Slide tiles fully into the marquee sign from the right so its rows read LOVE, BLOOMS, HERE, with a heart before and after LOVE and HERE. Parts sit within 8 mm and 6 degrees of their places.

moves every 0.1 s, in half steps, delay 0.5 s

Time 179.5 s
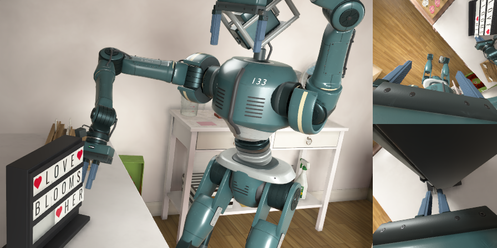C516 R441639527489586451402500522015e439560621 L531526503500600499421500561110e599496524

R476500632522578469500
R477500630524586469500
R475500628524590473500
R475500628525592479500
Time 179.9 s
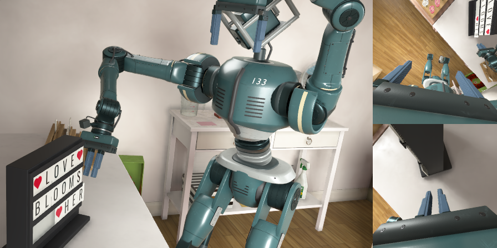C516 R441637546488588455406504533015e439560638 L531526503500600499421500561110e599496524

R475498628526594485500
R477498628525594491500
R477496628525594497500
R475496630526594503500
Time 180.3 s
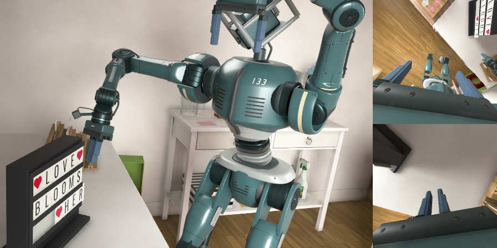C516 R436637574488596475440513579015e445564658 L531526503500600499421500561110e599496524

R475496630527594510500
R475496628526592516500e536520535
R475494628527592522500
R475494628525588526500
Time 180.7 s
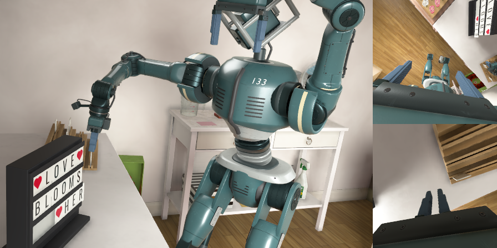C516 R431636600489599500503500600015e453568671 L531526503500600499421500561110e599496524

R474494632526582530500
R475496628522566529500e540510532
R476500620515546522500e546516532
R481506598510528513500
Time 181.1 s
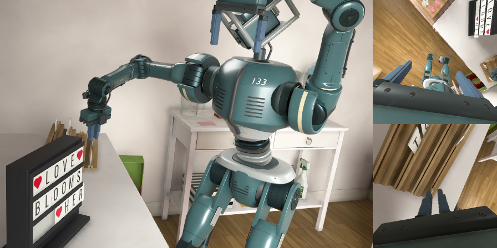C516 R425635627490596525565487575015e461571680 L531526503500600499421500561110e599496524

R487510567505512507500
R490512541
R495510520
R499506506
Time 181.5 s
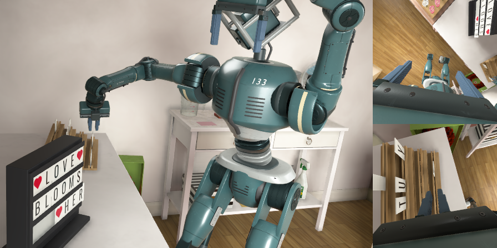C516 R420634654490588546596496528015e469574687 L531526503500600499421500561110e599496524

hold
R500502500
hold
hold
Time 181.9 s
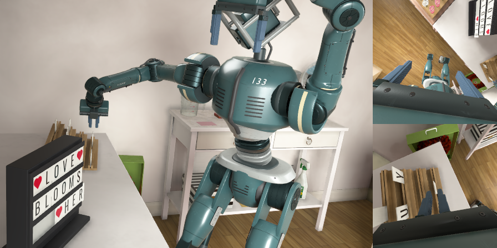C516 R417636667491587549598499520015e475575692 L531526503500600499421500561110e599496524

hold
R498516500500502500500
R498532502
R500542502e493504495
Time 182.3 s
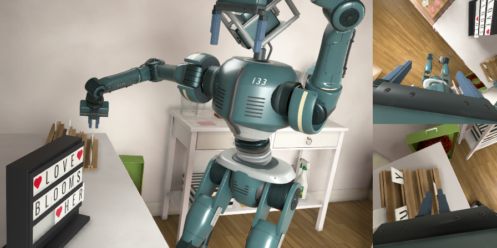C516 R418637668491587549598499520015e476575692 L531526503500600499421500561110e599496524

R500544502e493504495
R498540500500500502500e493502495
R500534498e493500495
R500520498
R500506500
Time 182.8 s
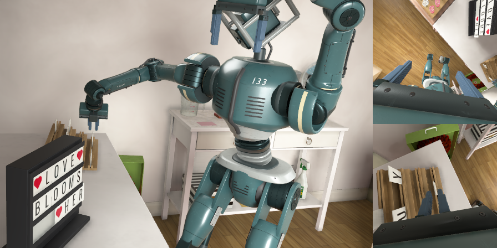C516 R417640668491587549598499519015e475575691 L531526503500600499421500561110e599496524

hold
hold
R500500500500500500485
hold
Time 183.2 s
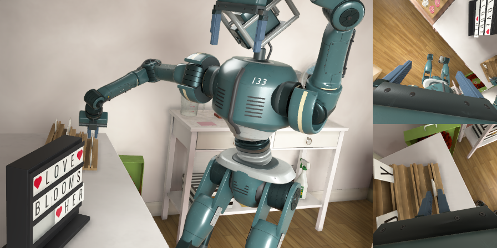C516 R417649668491586549598500519015e473575690 L531526503500600499421500561110e599496524

hold
hold
R500492500
R500478500
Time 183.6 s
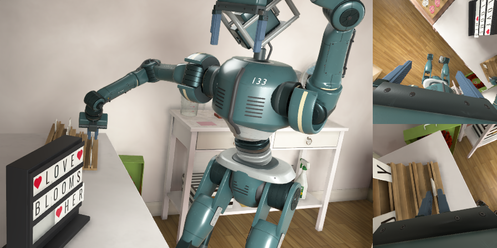C516 R417650668491587549598500519014e473575690 L531526503500600499421500561110e599496524

R502454498
R503430494498500500500e517504510
R512422469495490495500e513504508
R527432431492476487500e494494497
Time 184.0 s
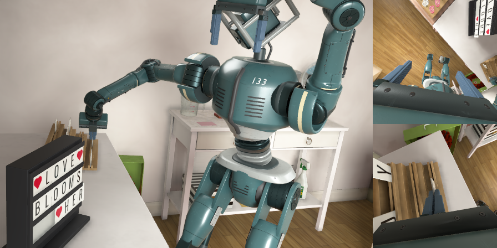C516 R417650668491587549598500519002e473575690 L531526503500600499421500561110e599496524

R538456396485456480500e483484492
R545486379477434475500
R547504373471418474500
R547508373469412476500
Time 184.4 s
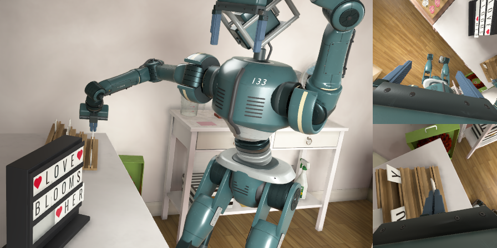C516 R418638666490587548598500520002e475575692 L531526503500600499421500561110e599496524

R545508375470408482500e483506488
R545508375469406490500
R545508373468404498500
R543508373469404504500
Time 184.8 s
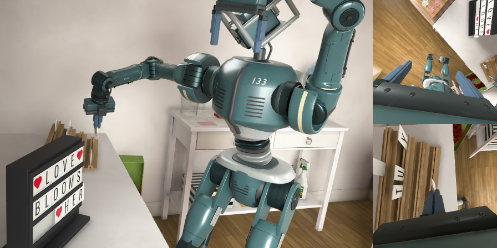C516 R426631645488594532583491555002e473573690 L531526503500600499421500561110e599496524

R541508372470406510500
R535508372471408518500e462494469
R530510369470408526500
R522510368471410532500
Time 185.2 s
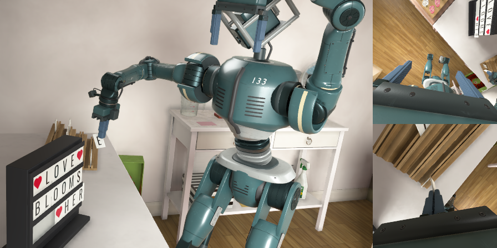C516 R436632619487599503529501596002e469573688 L531526503500600499421500561110e599495524

R514514367473412539500
R504518367472416545500
R497520368474426545500
R493520372479442540500e446492394
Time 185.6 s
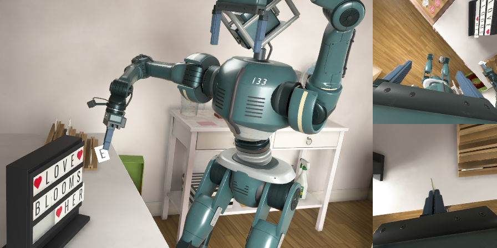C516 R444634592485595473462519590002e462571682 L531526503500600499421500561110e599496524

R490516382484462530500e454492391
R487510399492480517500
R488504424497490508500
R489502450
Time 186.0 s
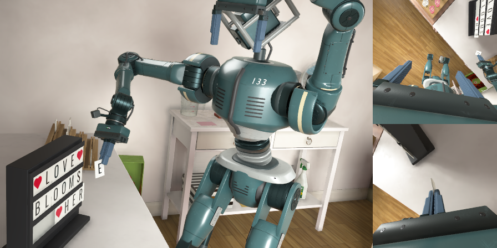C516 R446637564485583446412514546002e450568668 L531526503500600499421500561110e599496524

R492500471
R494500481
R497500490
R499500496
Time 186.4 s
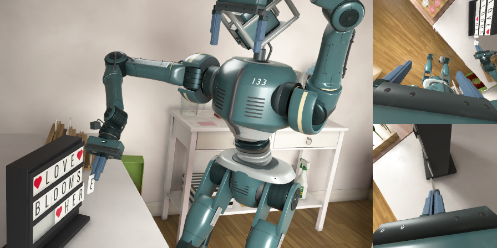C516 R444640541485575435403501523002e441566646 L531526503500600499421500561110e599496524

hold
hold
hold
hold
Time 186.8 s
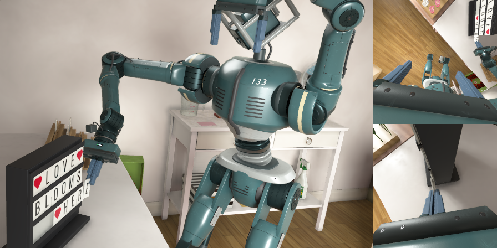C516 R443640535486574435402500522002e439566638 L531526503500600499421500561110e599496524

R499500490498502500500
R496498483
R496498487
R495500493
R494504497
R496508497
R497508496506500501500
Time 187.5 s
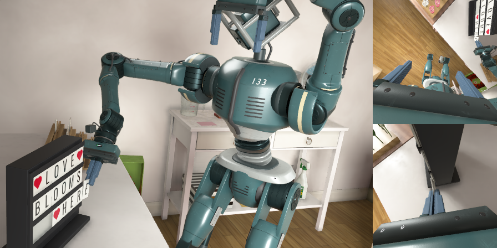C516 R443640534485574434403500522002e439566637 L531526503500600499421500561110e599496524

R497504492512500498500
R496498487521502497500
R496494483525502495500
R495494479523500495500
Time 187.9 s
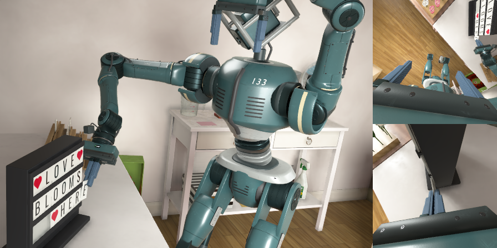C516 R442640532485574434402501522002e439566635 L531526503500600499421500561110e599496524

R495496477517500496500e505472450
R498498482e502486468
R500498488e502494484
Re501498494
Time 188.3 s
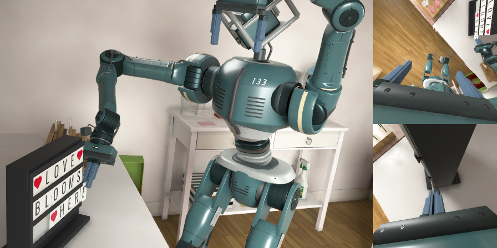C516 R442640530486581442403500522002e438563630 L532525503500600499421500561110e599496524

R501500496
hold
hold
R500500500500500500513
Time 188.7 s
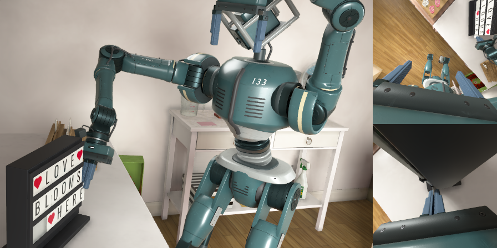C516 R441639526488586451403500523002e439558620 L531525503500600499421500561110e599496524

hold
hold
hold
R501500504
